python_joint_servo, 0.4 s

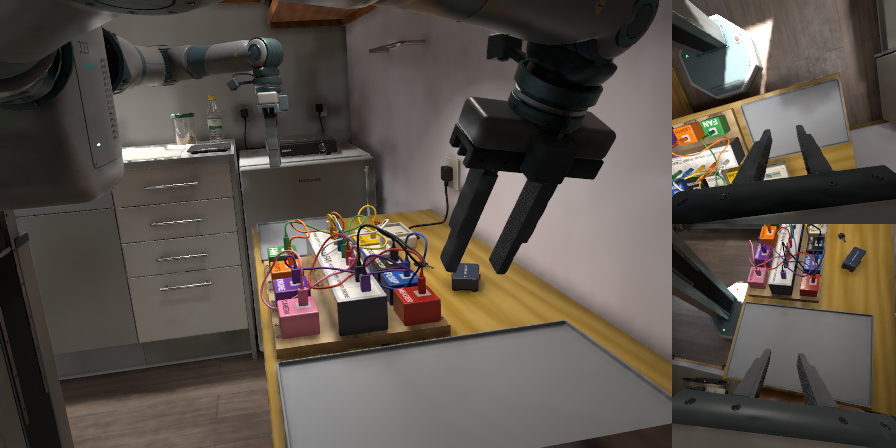R joints 101 62 -108 92 121 -81 -66, 561 -373 211, -18 39 -90, 98 4 -18, 46. L joints 102 86 -100 129 -86 88 35, 406 446 213, 0 -6 -100, 13 99 -6, 43. Torso joints 702. Base. Camera 334 -862 400, 16 95 -26, 98 -18 -6
right.servo_j([1.762, 1.088, -1.880, 1.601, 2.106, -1.413, -1.149])
right.gripper.move(0.046)
left.servo_j([1.789, 1.502, -1.752, 2.243, -1.496, 1.544, 0.614])
left.gripper.move(0.043)
torso.move(0.702)
base.move(0.000, 0.000, 0.000)

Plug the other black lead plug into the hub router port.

right.servo_j([1.761, 1.087, -1.880, 1.599, 2.106, -1.413, -1.150])
left.servo_j([1.777, 1.561, -1.731, 2.208, -1.544, 1.605, 0.646])
left.gripper.move(0.046)
